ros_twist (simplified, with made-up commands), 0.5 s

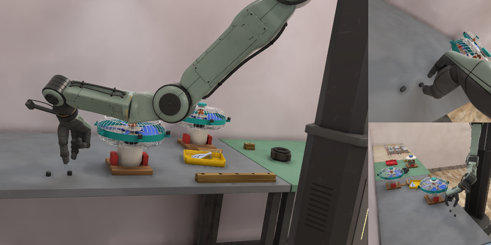R 680 159 65, -1 0 -100, 45 -89 0, 16, tips 19 32 148, 21 81 150, 8 52 90, -13 48 80. Base. Camera -369 885 466, 62 -76 -20, -75 -65 12

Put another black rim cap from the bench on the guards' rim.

twist: {linear: {x: -0.002, y: 0.004, z: -0.031}, angular: {x: 0.00, y: 0.00, z: 0.00}}
gripper: {position: 0.016}
thumb: {thumb_x: 0.000, thumb_y: 0.000, thumb_z: 0.000}
index: {index_x: 0.000, index_y: 0.000, index_z: 0.000}
middle: {middle_x: 0.000, middle_y: 0.000, middle_z: 0.000}
ring: {ring_x: 0.000, ring_y: 0.000, ring_z: 0.000}
cmd_vel: {linear: {x: 0.000, y: 0.000}, angular: {z: 0.000}}
